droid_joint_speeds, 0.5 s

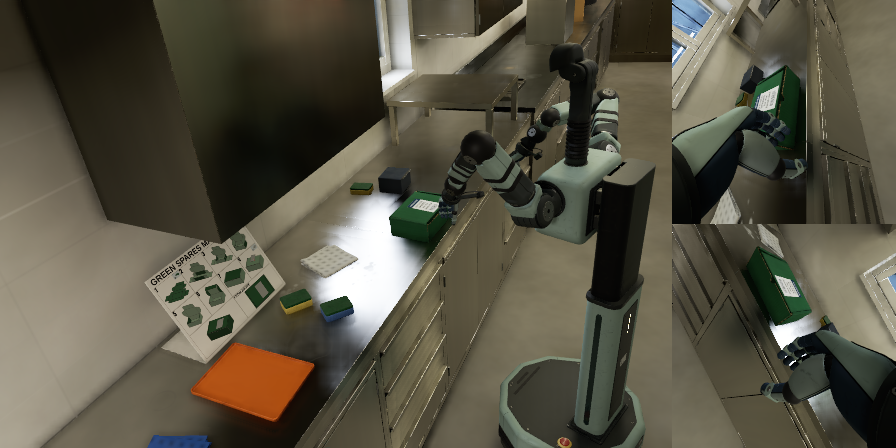R joints 144 64 53 141 52 0 -49, 388 -181 1033, 0 0 -100, 81 59 0, 40, tips 12 13 105, 17 65 105, 3 66 106, -10 66 102. L joints 169 33 7 141 9 0 -46, 391 181 1031, 0 0 -100, -82 57 0, 40, tips 12 -13 105, 18 -66 105, 3 -66 105, -11 -66 102. Torso joints 742. Base. Camera -633 1511 1975, 69 -55 -48, -67 -73 -14

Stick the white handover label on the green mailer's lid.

[0.01, 0.00, 0.00, 0.01, 0.00, 0.00, 0.01, 0.51, 0.000, 0.000, 0.000, 0.000, 0.000, 0.000, 0.000, 0.000, 0.000, 0.000, 0.000, 0.000, 0.04, 0.11, 0.02, 0.04, 0.11, 0.00, -0.03, 0.50, 0.000, 0.000, 0.000, 0.000, 0.000, 0.000, 0.000, 0.000, 0.000, 0.000, 0.000, 0.000, 0.000, 0.000, 0.000, 0.000]
